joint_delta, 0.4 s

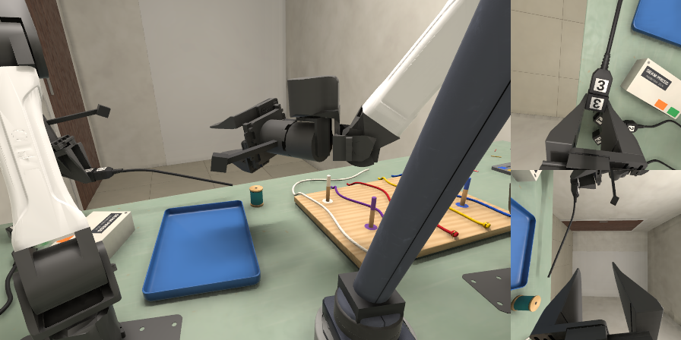R joints 64 10 135 -52 117 81, 313 133 176, 80 60 -5, -7 18 98, 54. L joints -32 30 76 81 77 64, 406 424 99, 2 -24 -97, -99 -12 0, 29. Camera -194 125 307, 93 -10 -36, -13 -99 -5

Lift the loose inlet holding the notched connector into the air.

R513567459444523495500 L527431478548475566490
